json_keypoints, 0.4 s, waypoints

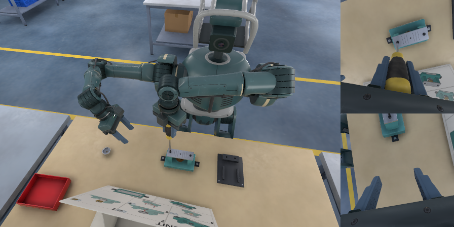R 325 -321 148, 0 51 -86, 100 1 0, 60. L 331 -145 215, 0 0 -100, 50 86 0, 29. Base. Camera 758 -59 790, -66 -13 -74, -18 98 -1
{"right": {"points": [324.4, -382.2, 251.6, 284.5, -321.6, 148.0, 364.6, -321.2, 148.4]}, "left": {"points": [330.9, -145.1, 335.0, 342.9, -123.9, 215.0, 318.4, -166.1, 215.0]}, "base": [0.0, 0.0, 0.000]}

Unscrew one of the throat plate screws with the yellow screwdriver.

{"right": {"points": [324.8, -382.4, 251.7, 284.9, -321.8, 148.1, 365.0, -321.4, 148.5]}, "left": {"points": [329.6, -146.4, 334.8, 338.9, -144.9, 214.8, 319.1, -147.2, 214.9]}}
